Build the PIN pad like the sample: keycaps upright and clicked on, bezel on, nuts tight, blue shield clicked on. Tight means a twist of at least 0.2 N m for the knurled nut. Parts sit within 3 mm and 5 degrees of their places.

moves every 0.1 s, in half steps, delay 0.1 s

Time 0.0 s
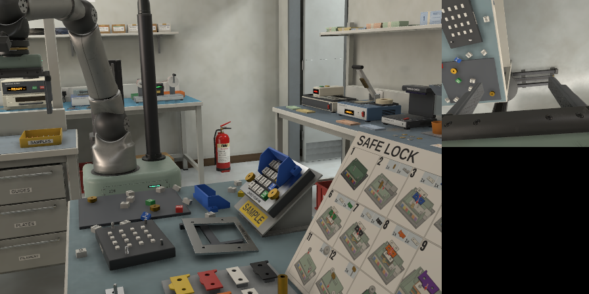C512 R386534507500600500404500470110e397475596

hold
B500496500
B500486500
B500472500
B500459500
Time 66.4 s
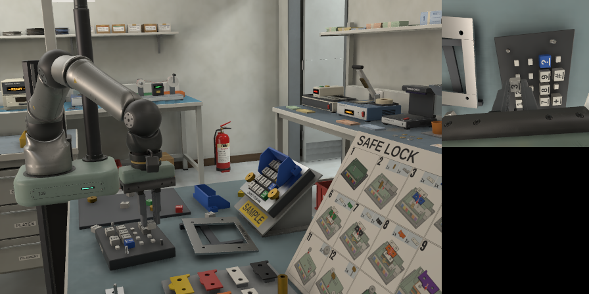C512 R457594487500600500408500461017e395511549

R501502498500500500500
hold
hold
R499508502499500497500
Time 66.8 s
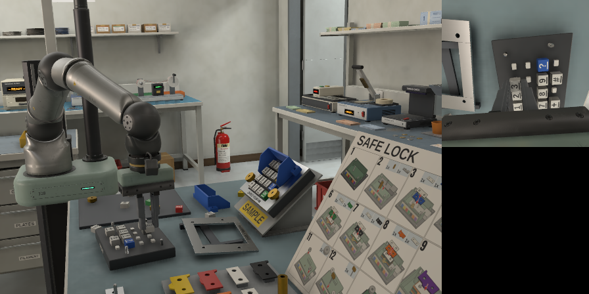C512 R456595486500600500408500460017e395512548

R499514502
R499514502498500499500
R500514500
R500514500
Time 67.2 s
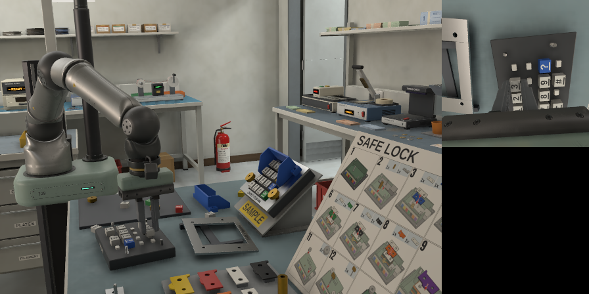C512 R456597487501600499408500460017e394512548

R500514500
R500516500
R500520500
R500522500
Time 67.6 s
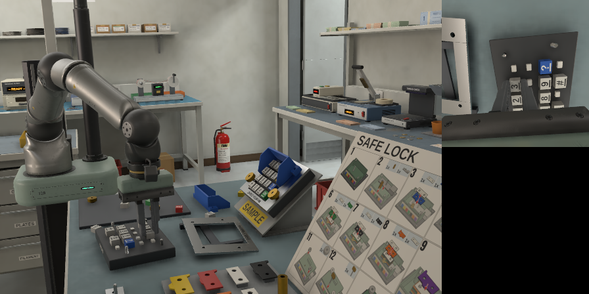C512 R456598487501600498408500460017e395512548

hold
hold
R500514500
R500506500
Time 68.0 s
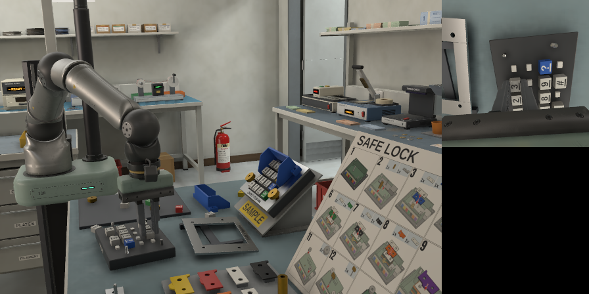C512 R456598487501600498408500460017e395512548

R500502500
R500500500500500500514
R500500500500500500506
hold
hold
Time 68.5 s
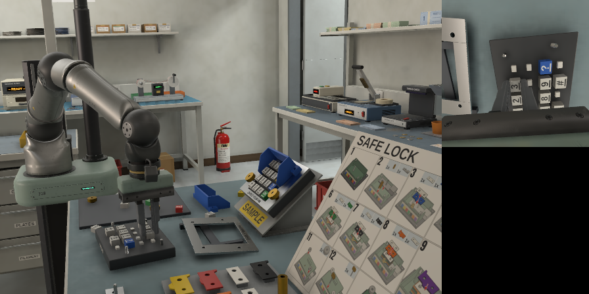C512 R456598487501600499408500460017e395512548

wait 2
R502498501
R503490503
R506484508500498500507
R520482528500494500500
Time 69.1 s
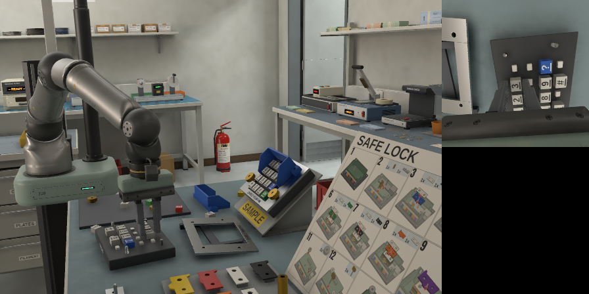C512 R456598487501600499408500460023e395512549

R537484548502492501500
R552490567502488501500
R560498579500486500500e524484525
R566500587500486500500e527488528
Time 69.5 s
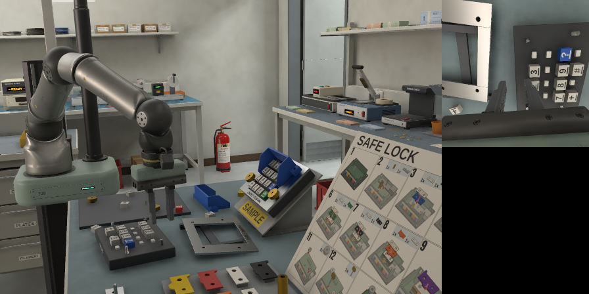C512 R464594496501600499411500454030e398508553

R564500586500484500500
R564504586502484501500
R564508582502486501500
R555520571500488500500
